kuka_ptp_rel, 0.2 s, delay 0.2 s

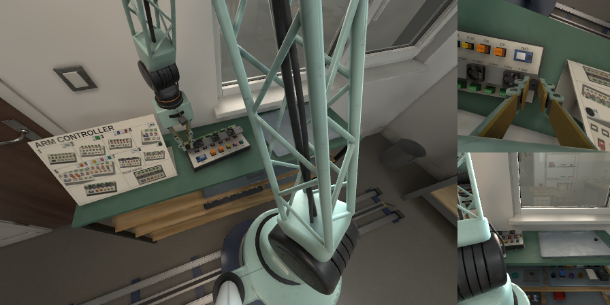R joints -25 26 129 0 26 -166, 538 236 928, -1 -1 -100, -19 98 -1, 22. Torso joints 76. Base. Camera 49 187 1495, 55 -18 -82, -31 -95 0

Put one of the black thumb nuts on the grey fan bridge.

PTP_REL {A1 -0.02, A2 -0.11, A3 0.33, A4 0.18, A5 -0.85, A6 16.86}
GRIP(13.2)
